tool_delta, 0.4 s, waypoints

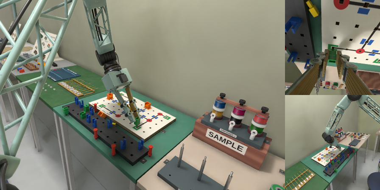R -8 476 746, 48 76 -43, 67 -1 74, 23. Base. Camera 530, 3 43 90, 100 -7 0

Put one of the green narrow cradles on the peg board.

R500500501500501500477 B500500500
